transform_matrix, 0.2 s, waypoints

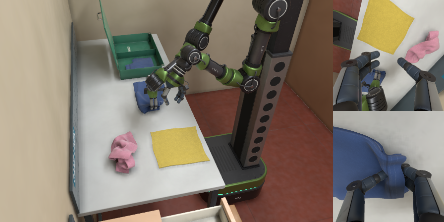R 545 -34 815, 0 -3 -100, 0 100 -3, 4, tips 0 -8 137, 12 13 142, -12 13 141. L 501 246 1062, 9 2 -100, 94 34 9, 39, tips 0 29 145, 12 -27 147, -12 -27 147. Base. Camera 801 1334 1953, -18 -74 -65, -97 24 1
right matrix: -1.000 0.001 -0.005 0.545 0.001 1.000 -0.029 -0.034 0.005 -0.029 -1.000 0.815; gripper: 0.004; thumb: 0.000 -0.008 0.137; index: 0.012 0.013 0.142; middle: -0.012 0.013 0.141
left matrix: -0.337 0.938 0.086 0.501 0.942 0.336 0.024 0.246 -0.007 0.089 -0.996 1.062; gripper: 0.039; thumb: 0.000 0.029 0.145; index: 0.012 -0.027 0.147; middle: -0.012 -0.027 0.147
base: 0.000 0.000 0.000

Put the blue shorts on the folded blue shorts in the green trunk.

right matrix: -1.000 0.000 -0.004 0.546 0.000 1.000 -0.029 -0.036 0.004 -0.029 -1.000 0.815; gripper: 0.026; thumb: 0.000 -0.025 0.145; index: 0.012 0.025 0.146; middle: -0.012 0.025 0.146
left matrix: -0.336 0.938 0.087 0.501 0.942 0.335 0.025 0.246 -0.006 0.090 -0.996 1.062; index: 0.012 -0.027 0.146
